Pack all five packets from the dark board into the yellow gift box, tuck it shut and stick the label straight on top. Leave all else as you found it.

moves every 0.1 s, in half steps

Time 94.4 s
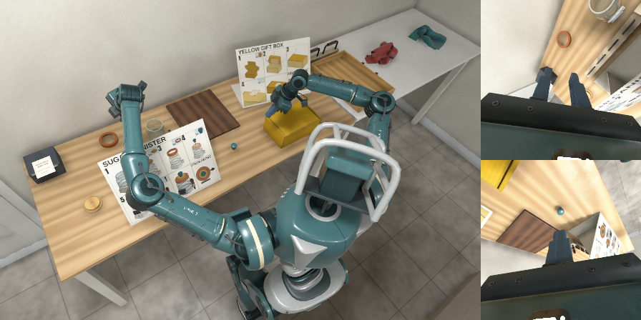C555 R545731467457590497506500400000e639684441 L405704432457582538561557446030e451677342

B495540491
B495539492
B495538493
B495537493
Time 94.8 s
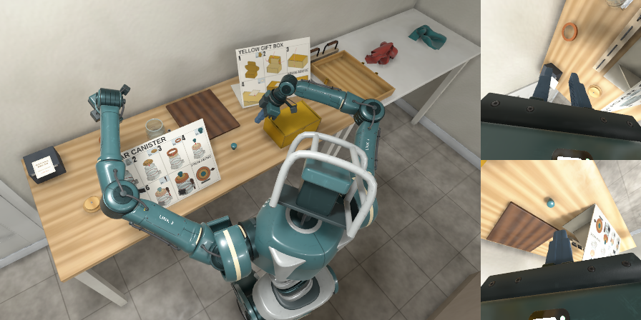C555 R533731458457590499504500400000e627684430 L392704427458582539560557444030e436677336

B495536492
B495535492
B495534493
B495534493
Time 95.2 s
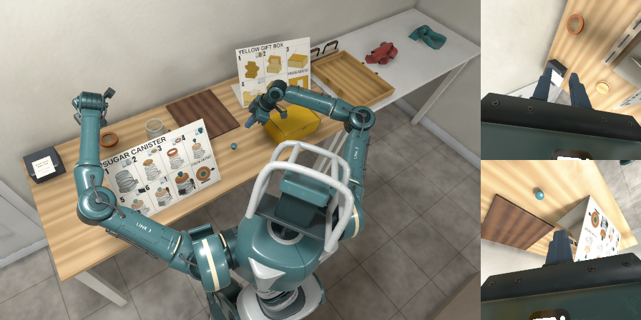C555 R523731451457590499502500400000e616684421 L381704423459582540559557443030e423677331

B496532493
B496530494
B496529494
B496528494
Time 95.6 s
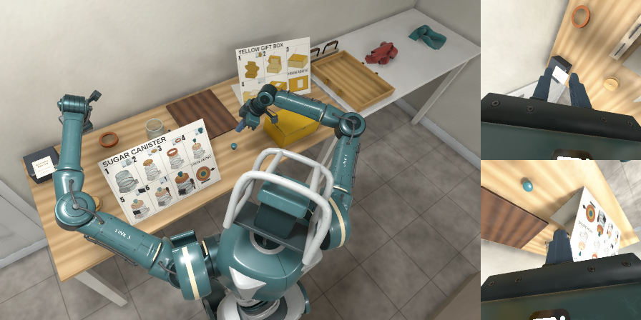C555 R514731445457590500500500400000e606684413 L372704420460582541558557442030e411677327

B497526494
B497524495
B497523496
B497521496
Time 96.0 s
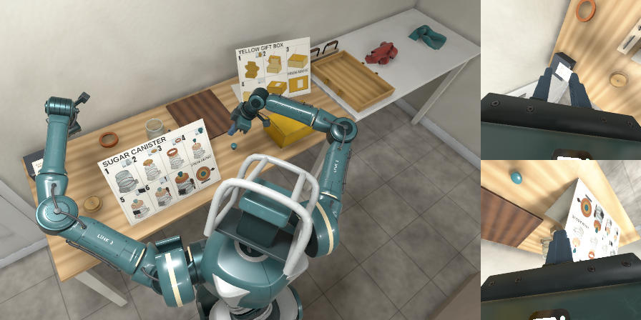C555 R507731441457590501498500400000e597684406 L364704417460582541557557441030e401677324

B497519496
B497517496
B498515497
B498513497
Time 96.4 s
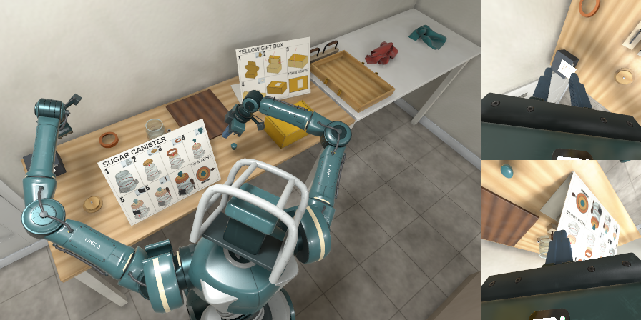C555 R501731437457590501497500400000e592684402 L358704416461582542556557440030e395677322

L500500500 B499511498
B499509498
B499506499
B499504499
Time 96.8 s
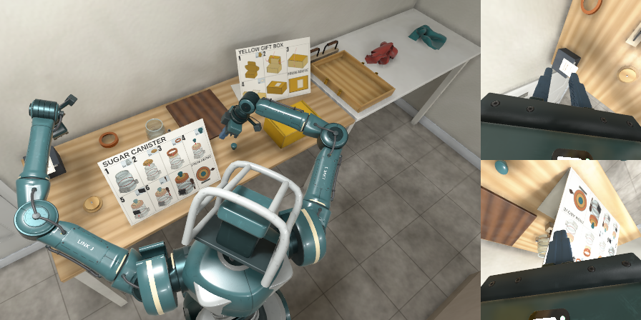C555 R499731436457590502496500400000e588684400 L356704415461582542556557440030e391677320

hold
hold
hold
L484538489514520508500
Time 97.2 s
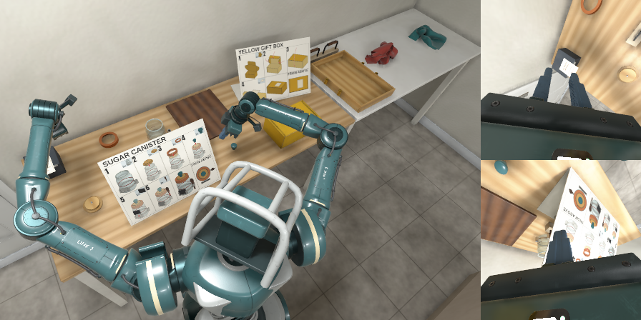C555 R499731436457590502496500400000e588684400 L356704415461581544554559440030e391677320

L469576476529538513500
L461594467535542512500
L464592471535538512500
L460590473536526509500
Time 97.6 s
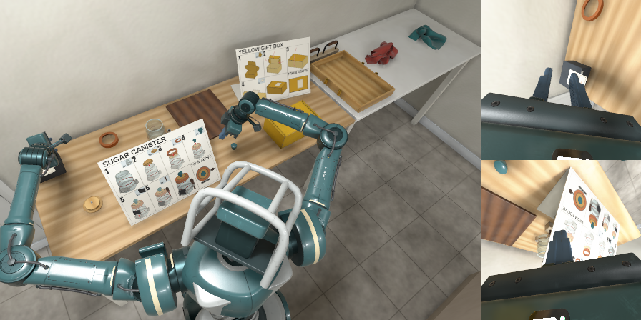C555 R499731436457590502496500400000e588684400 L347724409471562573531578446030e380694298

L456590473534514505500
L455592471532506506500
L458590474529504508500
L470566481520502509500
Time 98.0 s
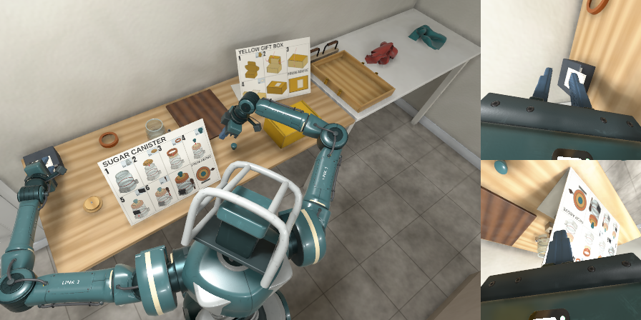C555 R499731436457590502496500400000e588684400 L339742404472545585525589461030e379707287

L480540486511500507500
L487530489509500506500
L487532489509500506500
L488530491509500506500
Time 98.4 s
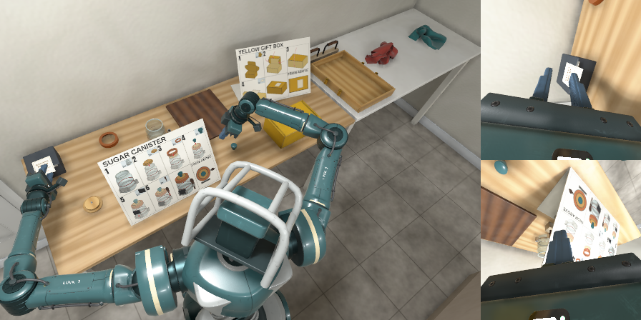C555 R499731436457590502496500400000e588684400 L335750401470536588520593469030e379709286

L488528491508500505500
Re498500501 L484544489510502508500e498516508
L475566482515502514500
L472574484517502516500
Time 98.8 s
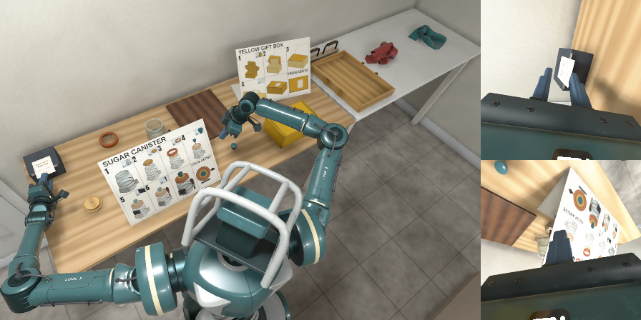C555 R499731436457590502496500400000e588684400 L330762398468524591512597478030e379712288

L471558502513502513500
L477542516508502509500
L487522513505500504500
hold
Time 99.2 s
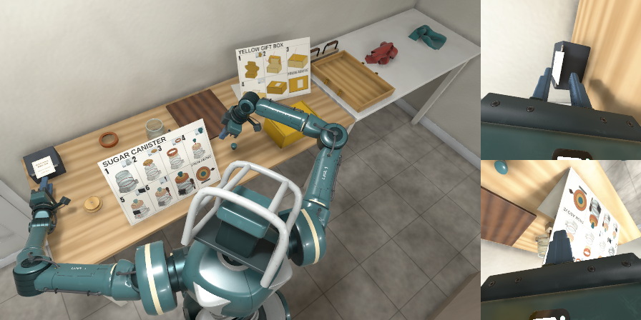C555 R499732436457590502496500400000e588684400 L326770399468517593506599484030e378717298

hold
hold
L489502513
L479506527500498500500
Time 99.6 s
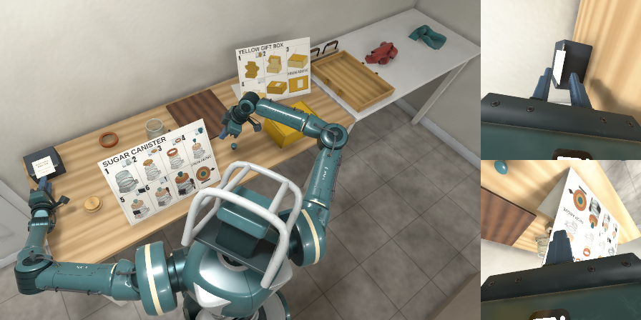C555 R499731436457590502496500400000e588684400 L324770401467517593506599484030e379717299

L480510533
L484508531
L488504526
L491504520
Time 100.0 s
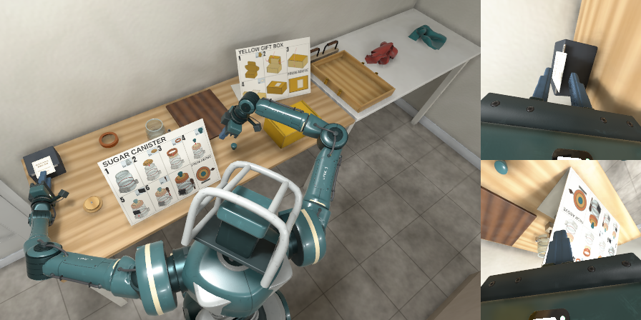C555 R499731436457590502496500400000e588684400 L321771408467517593506599484030e380720309

hold
L499502503
hold
L501500502500500500470
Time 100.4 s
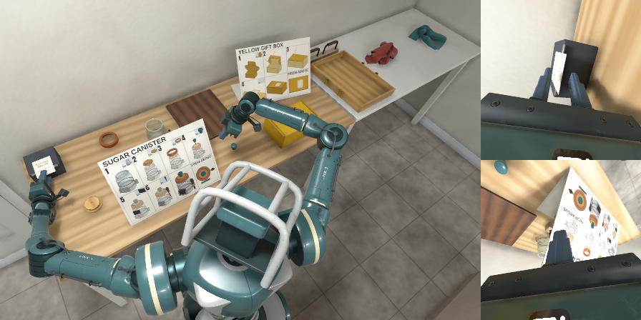C555 R499731436457590502496500400000e588684400 L321771408466517593506599484028e380721311

hold
L498500501
hold
hold
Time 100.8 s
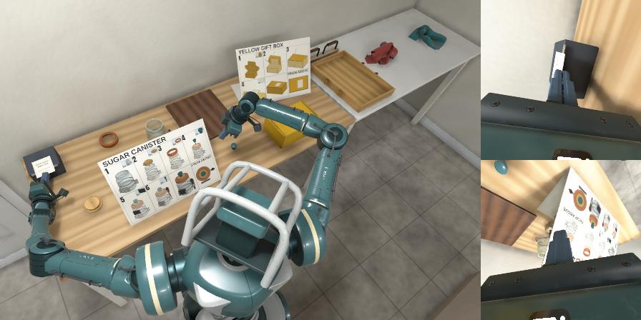C555 R499731436457590502496500400000e588684400 L320771409467517593506599484000e380721311

hold
hold
hold
L501494497
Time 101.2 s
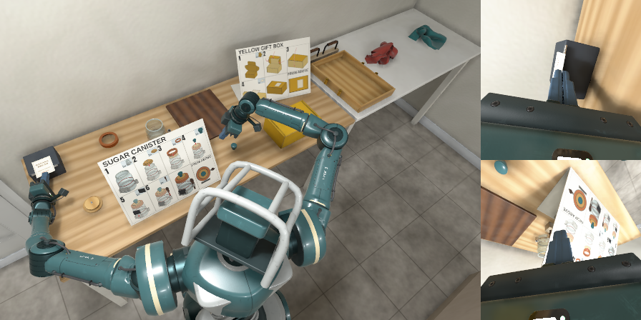C555 R499731436457590502496500400000e588684400 L320771409466516593507599485000e380721311

L503484493
L507472489502500503500
L510460485507500508500
L510456482511500510500
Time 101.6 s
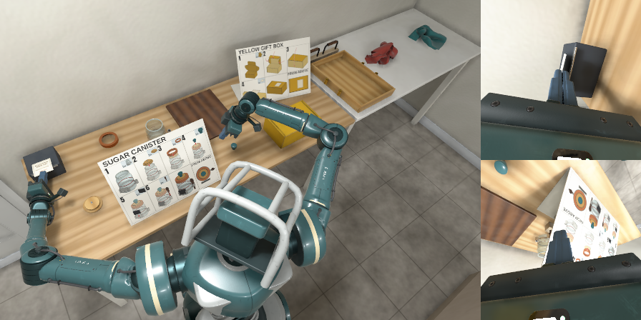C555 R499731436457590502496500400000e588684400 L322764406466513593503599488000e379718305

L514448480512500509500
L522424482514500508500
L529400482515500510500
L532388488518498515500
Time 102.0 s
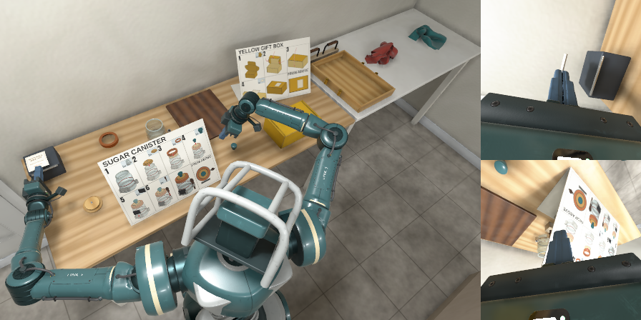C555 R499731436457590502496500400000e588684400 L327746402465500594496600499000e378715293

L534386494521498515500
L536386497524498516500
L536384494525498515500
L537386496524498516500
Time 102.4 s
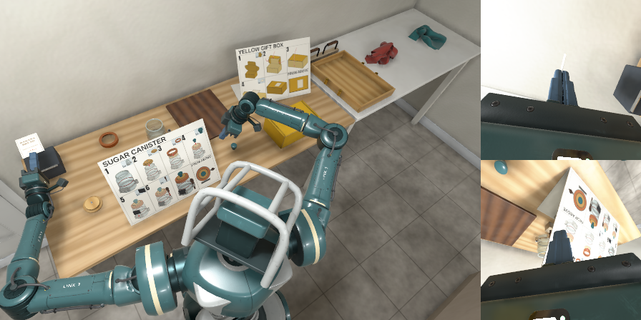C555 R499731436457590502496500400000e588684400 L334724401464482592486598514000e379712284

L539388499524498516500
L548394506522500513500
L558398514520504509500
L567408522516506507500
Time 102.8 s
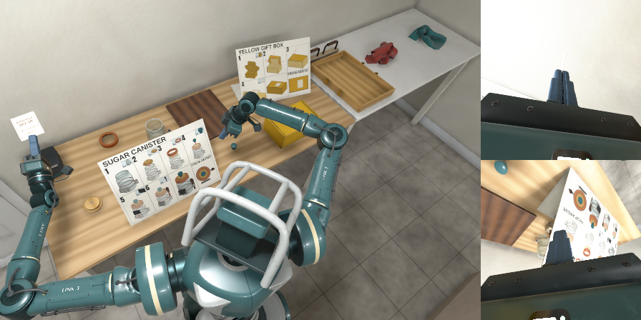C555 R499731436457590502496500400000e588684400 L346698403468463587476592531000e379711282

L577420531511508503500
Re502500499 L585432540509512499500e496482528
L591444546505514497500
L592456552501514495500
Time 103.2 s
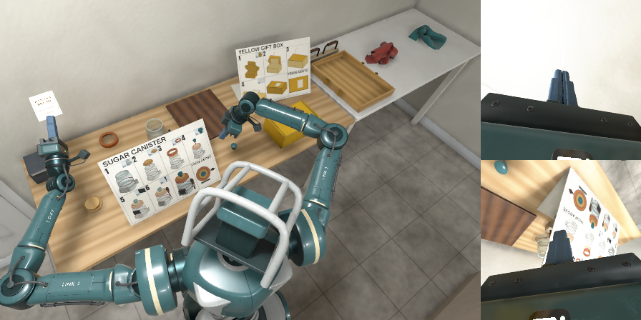C555 R499731436457590502496500400000e588684400 L363685410474458587479590537000e379708288

L595472557497516490500
L596480559495518489500
L597488560493518488500
L598494562490518487500
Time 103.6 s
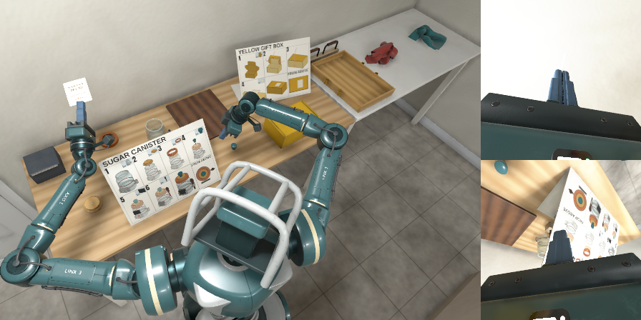C555 R499731436457590502496500400000e588684400 L384680423482463591492593536000e379704300

L600498561487518487500e511464564
L601504558486516485500
L599510552483512484500
L603522547481508484500
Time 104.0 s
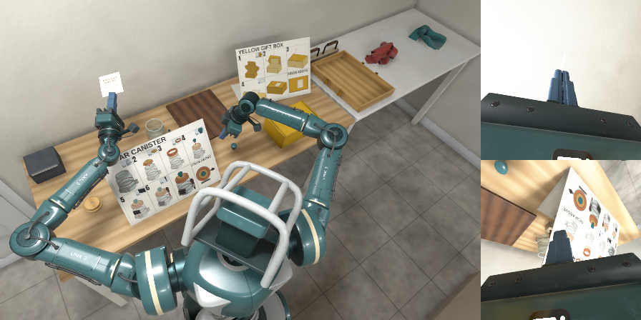C555 R499731436457591502496500400000e588684400 L409681437490477597508597524000e382696314

L604532537476502484500
L599550520471494483500e537448562
L587568501465484484500e546436556
L578582486460478484500e553438557
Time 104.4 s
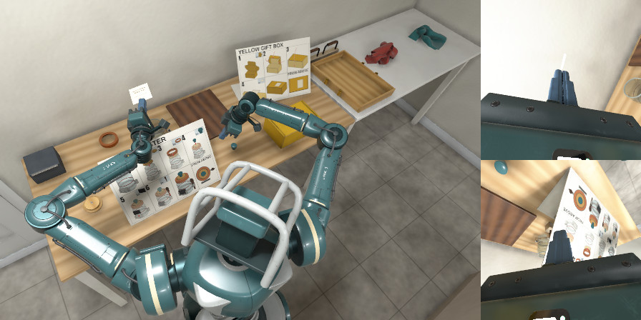C555 R499731436457591502496500400000e588684400 L428691440484497599518598505000e390685328

L565582479463476485500
L540554485476484491500
L513518494
hold
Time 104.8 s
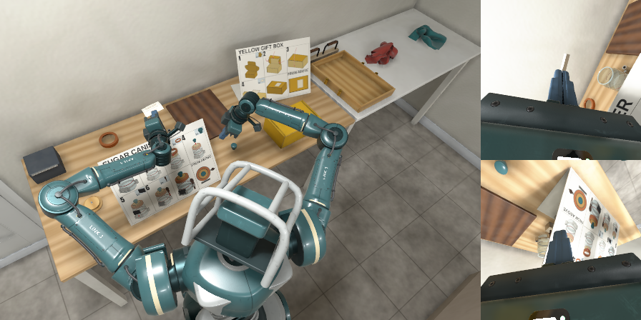C555 R499731436457590502496500400000e588684400 L437703437473516595524597490000e397679336

hold
hold
B500499500
L500500500500498500500 B500497500
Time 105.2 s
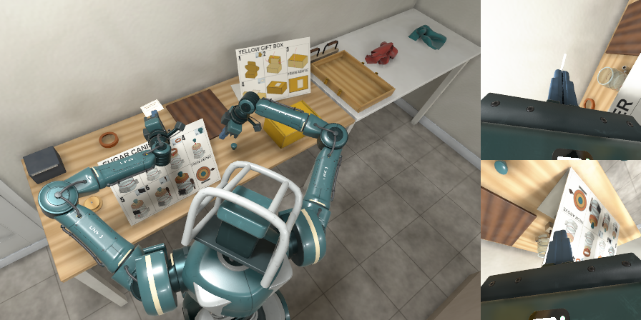C555 R499731436457590502496500400000e588684400 L437703437473516595524596490000e397679336

B501494500
B501491500
B501488500
B502485501
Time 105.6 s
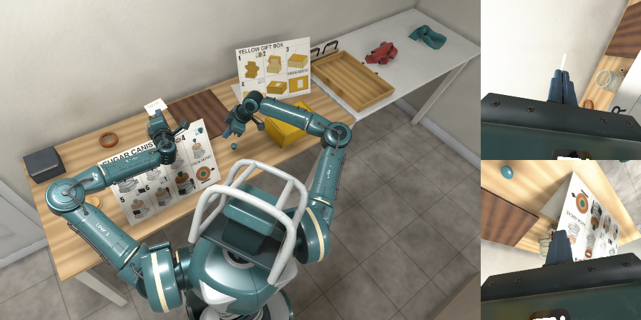C555 R503731438457590502496500400000e592684401 L441703439472516595524596490000e401679337

B502483501
B502481501
B502479500
B503477501
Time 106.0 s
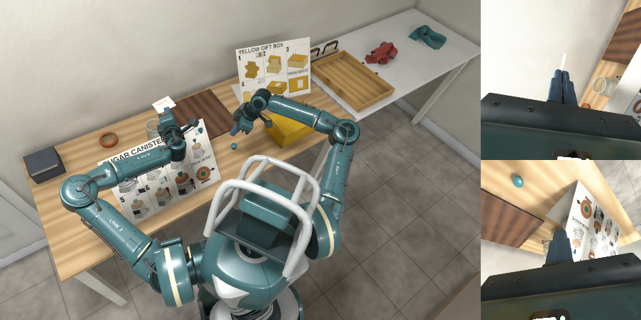C555 R509731441457590502497500400000e599684405 L448703442472516595524596490000e408679341

B503474501
B503472501
B503470501
B503470501
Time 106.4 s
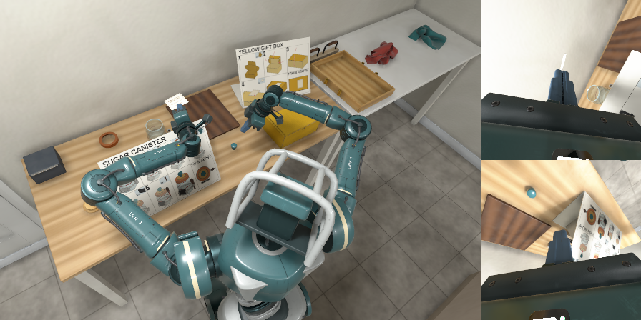C555 R520731446457590501497500400000e610684410 L458703447472516595524597490000e420679345

B503468501
B504466501
B504464501
B504463501
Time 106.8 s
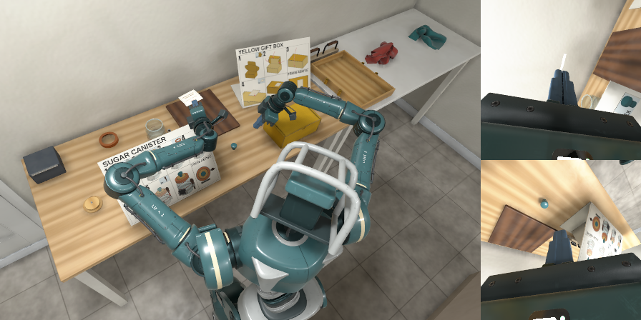C555 R535731453457590501497500400000e623684416 L473703453472517594524597490000e433679351

B504463501
B504462501
B504461501
B504461501
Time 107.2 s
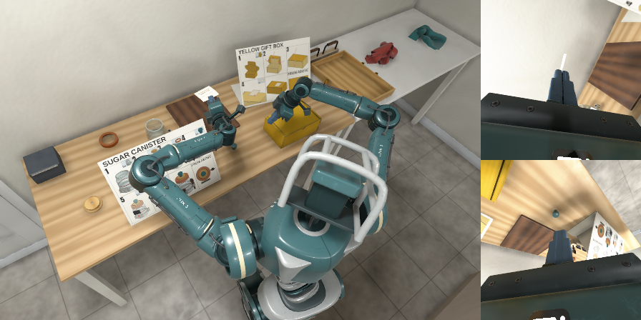C555 R550731460457590501498500400000e638684424 L489703460471516594524597491000e448679358

B504461501
B505461502
B505460502
B504460501
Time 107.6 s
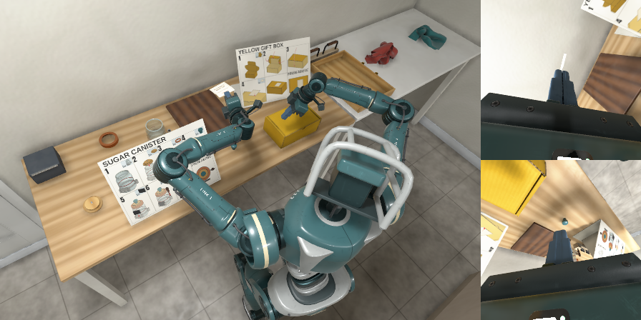C555 R563731466457590501498500400000e653684431 L502703466471516594524597491000e464679365

B504460501
B504462501
B504463501
B504464501
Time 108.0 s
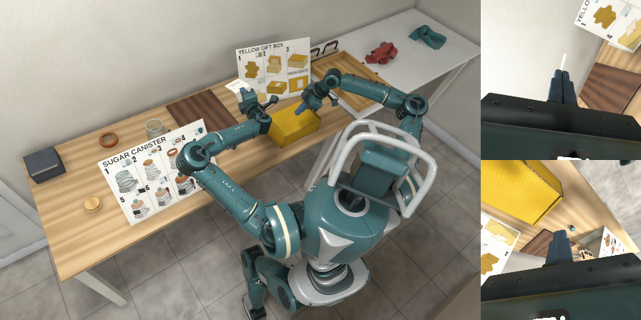C555 R580731474457590501498500400000e669684439 L518703474471516594525596491000e479679372

B504465501
B504466501
B504467501
B503469501
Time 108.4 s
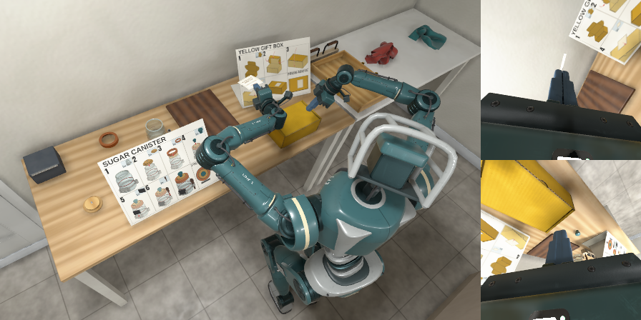C555 R592731480457590501499500400000e682684446 L530703480470516594525597491000e493679378

B503471501
B503472501
B503475501
B503477501
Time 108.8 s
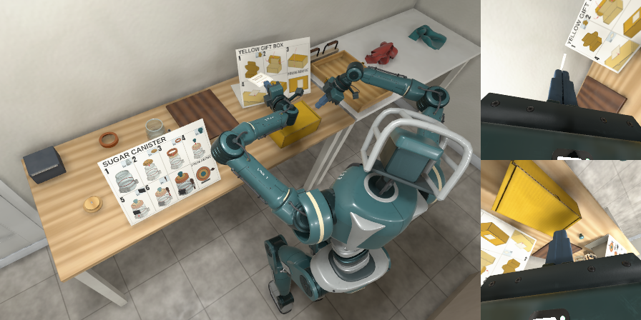C555 R604731486457590500499500400000e693684451 L542703485470516594525597491000e504679383

B502479501
B502480501
B502483500
B502486500
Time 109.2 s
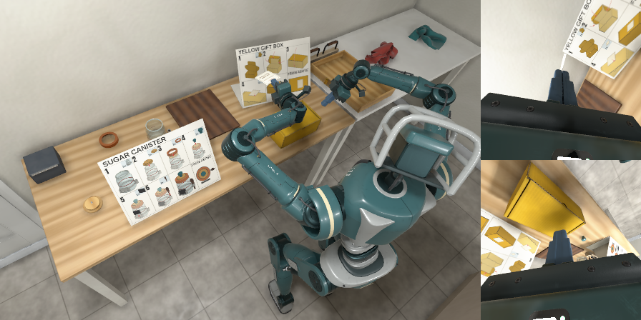C555 R611731489457590500499500400000e700684455 L549703489470516594525597491000e512679386

B501488500
B501491501
B500493500
B500496500
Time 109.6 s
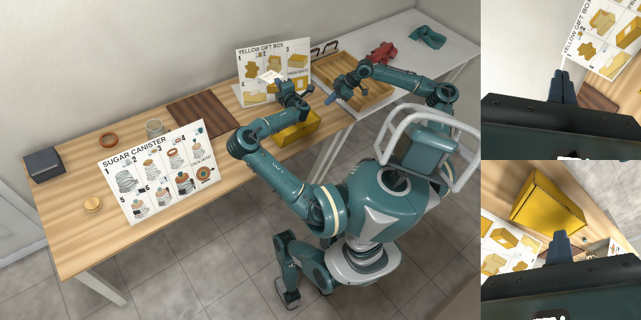C555 R614731491457590500499500400000e704684457 L552703490470517594525596491000e515679388

hold
hold
R498500504 L503506501
R489504525 L522530501499500503500
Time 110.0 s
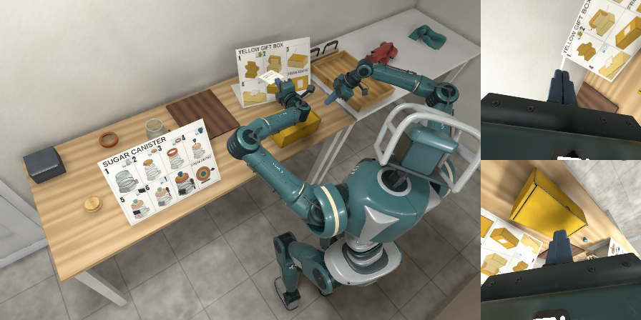C555 R614731492457590501499500400000e704684457 L553704490470516594525597491000e516679388

R478508548 L543558502499500505500
R474512560 L554574505497500507500
R474512560 L554574505497500507500
R472510559e442512512 L555572502499500505500
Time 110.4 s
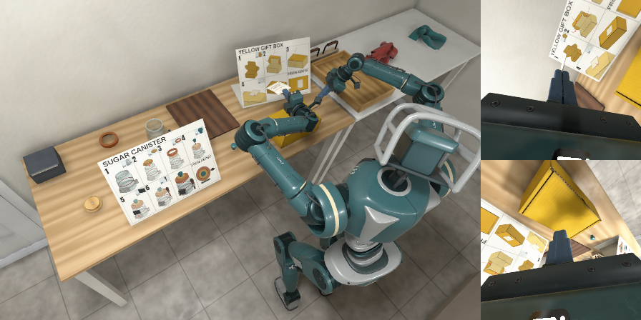C555 R609734505458591500499500400000e694687461 L565719491469517594520597489000e522684399

R469510556e438514510 L553572503499500505500
R464512552e432518508 L551572504497502507500
R460516545e428520504 L553572503497502507500
R455516534e427520500 L552572501497500507500
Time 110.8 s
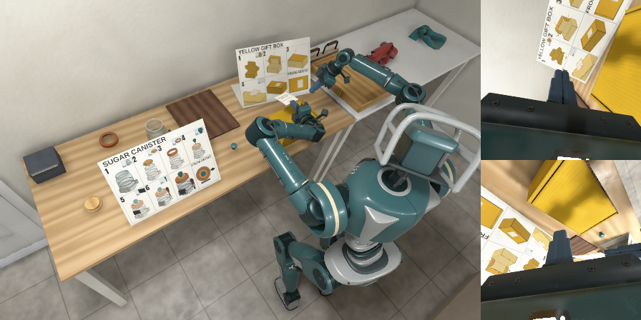C555 R601737515458591500500500400000e679691463 L576735491469517593515598487000e531692410

R452518525e427520495 L552572501499500505500
R447518513 L553570503499502505500
R447518502 L549566503497502507500
R451518488500502500500 L543558502
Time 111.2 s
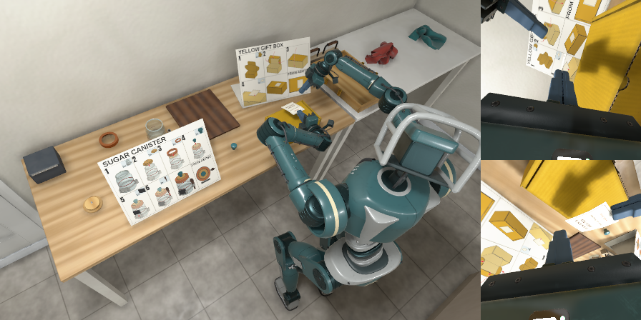C555 R589741517458591500499500400000e663696461 L587750492468517593510598486000e543701419

R455518476500504500500 L533546501498500504500
R459516467 L519524500
R466514462500502500500
R480508475500502500500
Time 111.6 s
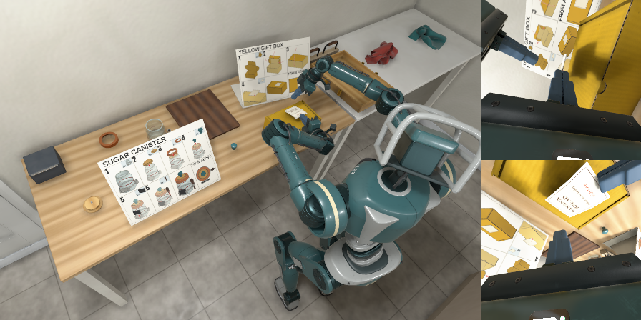C555 R582744511458591501498500400000e660696460 L590755492468517593509598485000e548706422

L500500500
hold
hold
hold
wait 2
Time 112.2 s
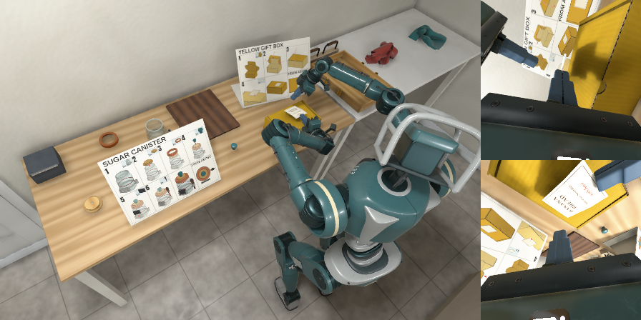C555 R581744510458591501497500400000e661696461 L590755492468517593509598485000e548706422

R501500502
hold
hold
hold
R502526496 L500514496
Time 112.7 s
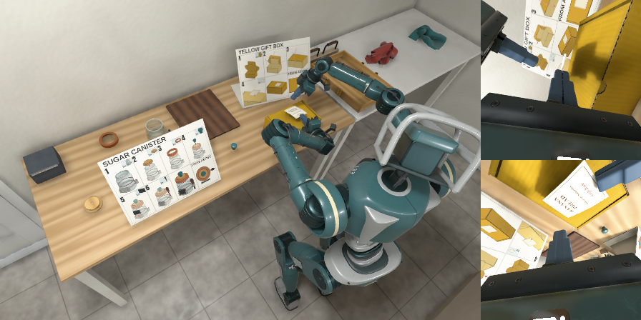C555 R581744510458591501497500400000e661696461 L590755492468517593509598485000e548706421

R505552492e517516508 L500528493
R506564491e517518508 L501532497500502500500
R505560492e513518506 L500524500
R503556493 L502518499
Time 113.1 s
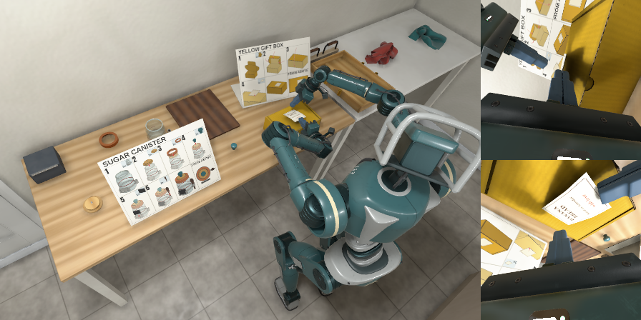C555 R582755509458591501497500400000e664700462 L590760491469517593509598485000e548709422

R503548493 L502514499
R502538496
R500530500
R500520500
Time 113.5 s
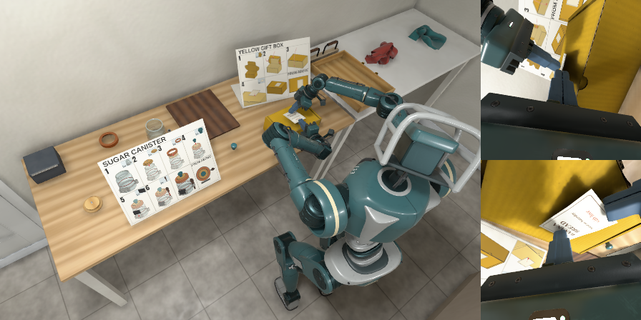C555 R582765508458591501497500400000e665705463 L591762491469517593509598485000e549710422

R500514500
R500510500
hold
hold
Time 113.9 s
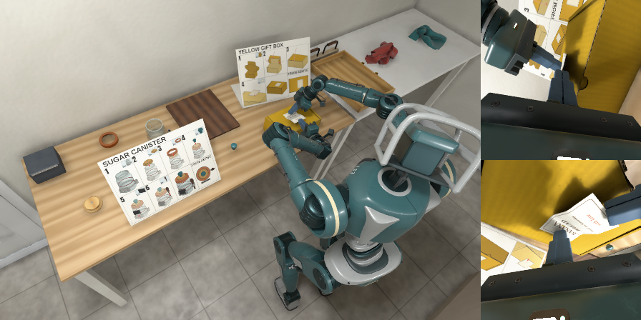C555 R582766508458591501497500400000e665705463 L590762491469517593509598485000e549710422

L498492501500500500515
L498484501
L500488500
L500496500
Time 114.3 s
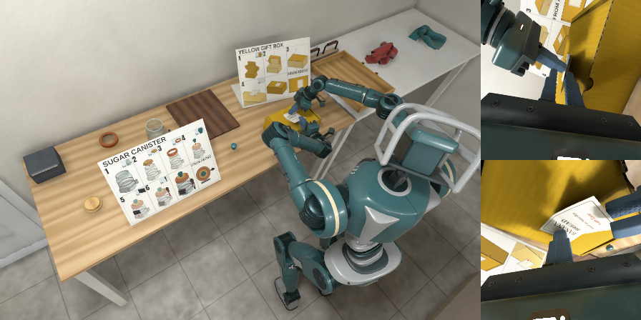C555 R582767508458591501497500400000e665705463 L590760491469517593509598485015e548709422

L504498491
L507496481
L507496477
R502504499 L505496478
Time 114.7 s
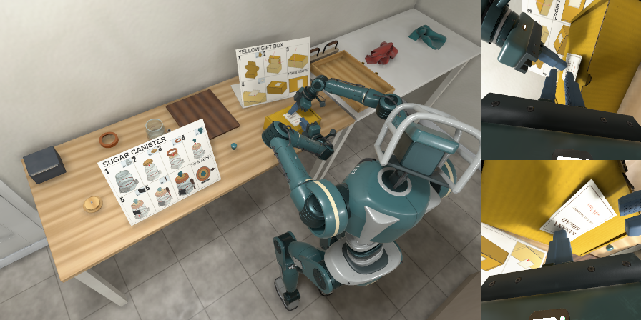C555 R582767508458591501497500400000e665705463 L591760489469517593509598485015e548709422

R506492494 L507492477
R512480486 L509486476
R518484475 L509484476
R521500469 L508486479
